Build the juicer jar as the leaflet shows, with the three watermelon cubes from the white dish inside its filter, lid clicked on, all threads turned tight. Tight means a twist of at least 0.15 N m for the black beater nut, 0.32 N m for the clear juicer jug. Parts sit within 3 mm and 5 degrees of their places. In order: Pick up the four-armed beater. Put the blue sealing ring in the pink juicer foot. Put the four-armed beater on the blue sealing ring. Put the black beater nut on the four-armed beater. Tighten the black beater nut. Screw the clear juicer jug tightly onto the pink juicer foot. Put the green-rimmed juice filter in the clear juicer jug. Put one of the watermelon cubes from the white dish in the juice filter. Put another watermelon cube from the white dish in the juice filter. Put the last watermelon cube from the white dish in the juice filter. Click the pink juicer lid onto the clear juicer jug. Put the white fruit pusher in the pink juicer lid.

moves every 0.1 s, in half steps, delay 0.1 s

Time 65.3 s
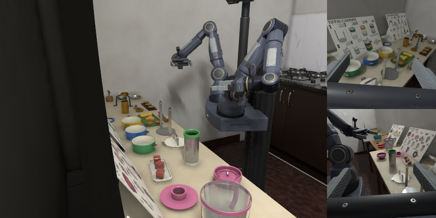C518 R534557648510507401401501490110e587503705 L563565527412513546547500588110e637506554

hold
R500494500 L500494500
R500480500e501482498 L500480500e501482503
R502464501e500464500 L502464501e500466500
R502456501e500456500 L503456499e500456500
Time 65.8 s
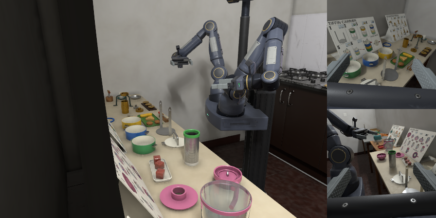C518 R534552648510507401401501490110e588499705 L563560527412513546547500588110e637503554

R500458500e499458502 L500458500e501458498
R500470500e496466502 L500470500e499466494
hold
hold
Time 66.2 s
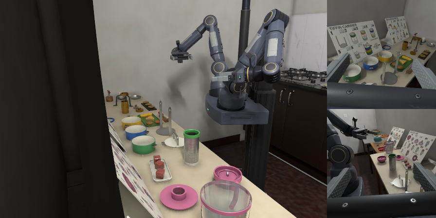C518 R534547648510507401401501490110e587492705 L563555527412513546547500588110e637495554

hold
hold
hold
B501499500
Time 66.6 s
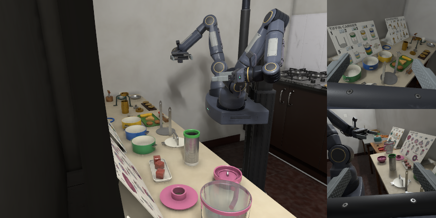C518 R534547648510507401401501490110e588492705 L563555527412513546547500588110e637496554

B504495500
B510487500
B517478500
B524470500
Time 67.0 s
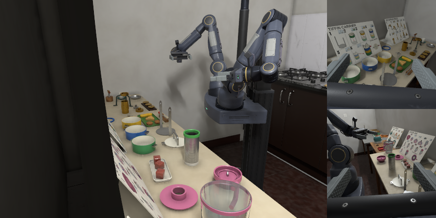C518 R531547652510507401401500490110e584492711 L559555532412513546547500588110e633496559

B529463500
B533458501
B537453501
B539450500
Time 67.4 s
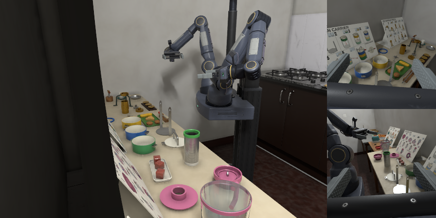C518 R514547674510507401401500490110e570492729 L543555553412513546547500588110e619496578

B540448500
B540448500
B540449500
B538452500
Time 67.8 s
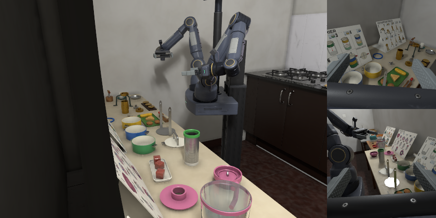C518 R497547697510507401401501490110e553492752 L526555576412513546547500588110e602496600

B534457501
B528464501
B523471500
B516479500
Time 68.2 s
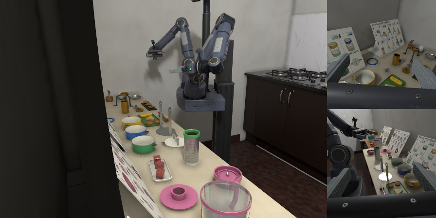C518 R487547711511507401401501489110e540492768 L515555590412513546547500588110e590496617

B510487500
hold
hold
hold
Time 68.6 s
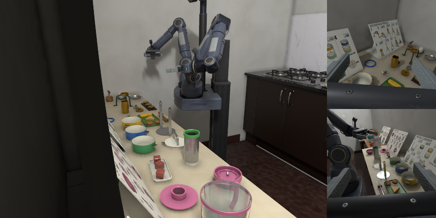C518 R485547714511507401401501489110e538492772 L513555593412513546547500589110e587496620

hold
hold
R496508495503500499460
R493518486507500500460
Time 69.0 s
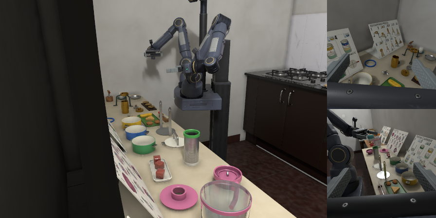C518 R484548713511508401401501489110e537492772 L513555593412513546547500588110e587496620

R485532471517500499460
R478546460524502499500
R471558448527502498460
R468568442533502497460
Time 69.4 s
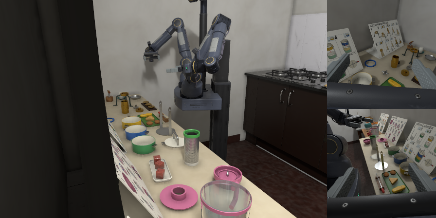C518 R479559703511526404401504490072e532493771 L513555593412513546547500589110e587496620

R465570440534502498471
R464568441534504498500
R466568442534504498500
R467570443534504498500
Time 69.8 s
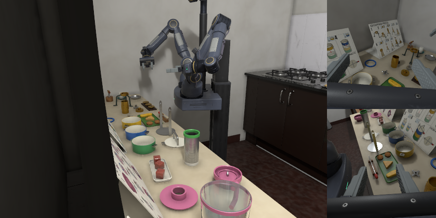C518 R471575690510549414401509493050e521495767 L513555593412513546547500589110e587496620

R466568445533504500500
R466566445535506501500
R465566447535506501500
R465568444534506498500
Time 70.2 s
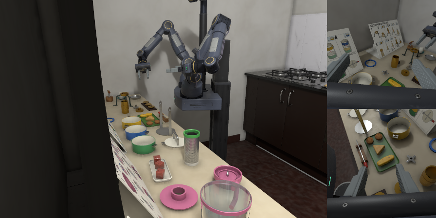C518 R463590678508569429401510499050e509498757 L513555593412513546546500589110e587496620

R464570446534506498500
R465568447535506501500
R467568448534506503500
R467568451534506503500
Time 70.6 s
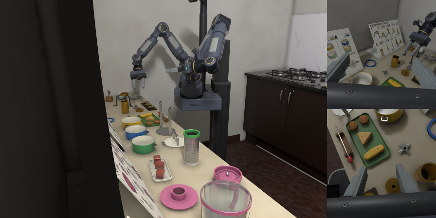C518 R455605666506585448401510505050e499502736 L513555593412513546546500589110e587496620

R466570450535506501500
R466570450534506503500
R467568455534506503500
R469570456534508503500
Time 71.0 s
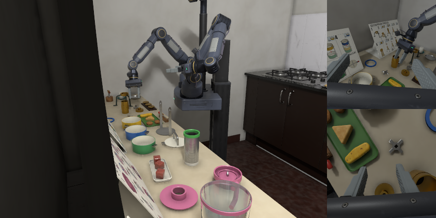C518 R447620655504596472401507512050e495512710 L513555593412513546546500589110e587496620

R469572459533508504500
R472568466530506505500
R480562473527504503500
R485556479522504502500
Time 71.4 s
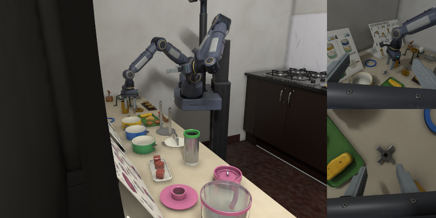C518 R442635648501600493401502517050e495530688 L513555593412513546546500589110e587496621

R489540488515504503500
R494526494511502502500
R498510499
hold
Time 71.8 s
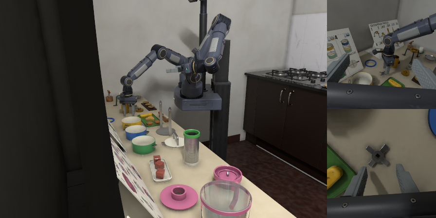C518 R440640646500600500402500518050e495538683 L513555593412513546547500589110e588496621

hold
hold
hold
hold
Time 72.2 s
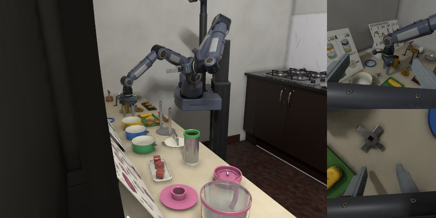C518 R440640646500600500402500518050e495538683 L513555593412513546547500588110e588496621

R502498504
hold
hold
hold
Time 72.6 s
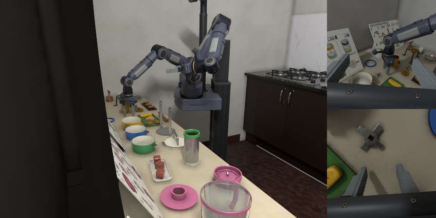C518 R441640647500600500402500518050e495538683 L513555593412513546547500588110e588496621

R502494494
R503490485500502500500
R504490472
R503492462
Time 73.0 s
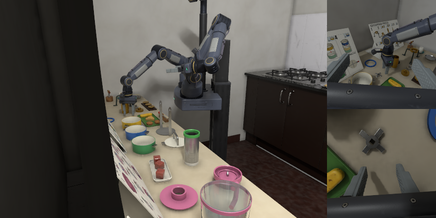C518 R441638642500600500402500519050e496539681 L513555593412513546547500588110e588496621

R505498456
R505504458
R504506467
R501506479
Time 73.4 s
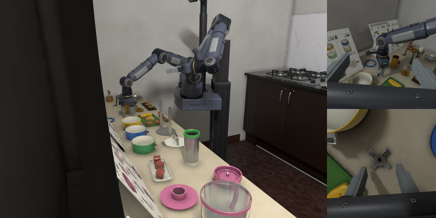C518 R441639634500600500402500519050e496546678 L513555593412513546547500589110e588496621

hold
hold
R502498501
hold
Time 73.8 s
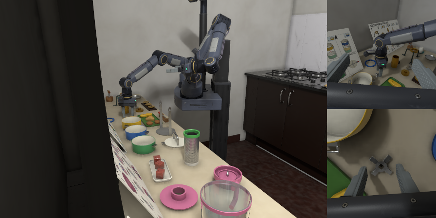C518 R441640633500600500402500519050e496547678 L513555593412513546547500588110e588496621

hold
R502502501
R502508501
R502514501
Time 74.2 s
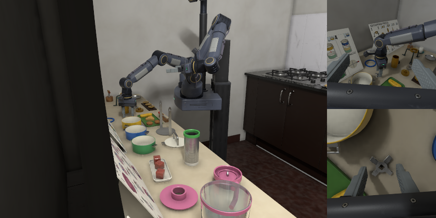C518 R441641633500600500402500519050e496548677 L513555593412513546547500588110e588496621

R502518501
R502514501
R502510501
hold
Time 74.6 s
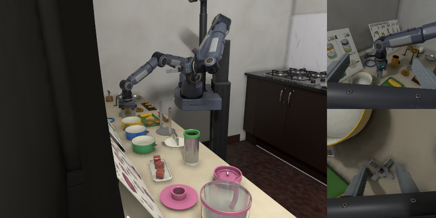C518 R441644633500600500402500519050e496550677 L513555593412513546547500588110e588496621

hold
R501498503500500500492
hold
hold
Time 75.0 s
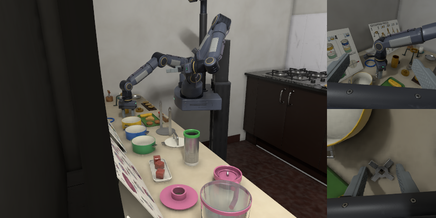C518 R441644633500600500402500519050e496551677 L513555593412513546547500588110e588496621

hold
R502498501500500500492
hold
R502498501500500500492
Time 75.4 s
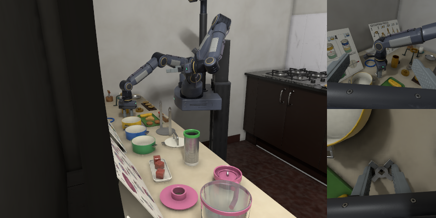C518 R441644633500600500402500519034e496551677 L513555593412513546547500588110e588496621

hold
L501500503500500500492
R501494503499500502500 L494504506497500498500
R501486506 L485512509493500496500
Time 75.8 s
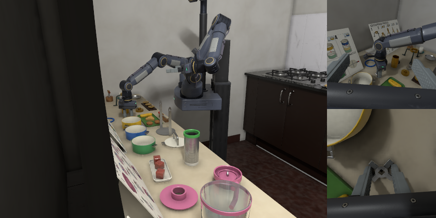C518 R441644633500600500402500519033e496550677 L513556593412514546547501588110e587496621

R505474515498504503500 L469524516489502491500
R506464528497506505500 L454534520484502488492
R507454545496510507500 L441544526479502484500
R510448559493512507500 L433550533477502480492
